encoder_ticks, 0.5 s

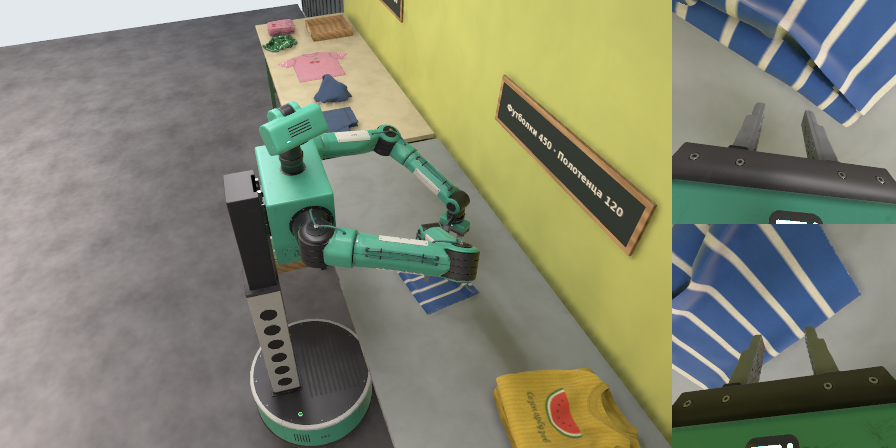R joints 89 26 -122 107 -102 60 -76, 494 -101 898, 0 0 -100, -34 -94 1, 46. L joints 79 13 -107 69 86 -68 -87, 657 38 890, 0 0 -100, -56 83 0, 43. Torso joints 760. Base. Camera -40 -1236 2297, 13 73 -68, 97 -23 -6
3056,2348,662,3261,890,2728,1179,46,2951,2196,828,2838,3030,1276,1057,43,760,0,0,2048

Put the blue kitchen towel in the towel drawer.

3035,2290,647,3273,852,2718,1063,46,2937,2154,831,2813,3023,1273,900,43,760,0,0,2048
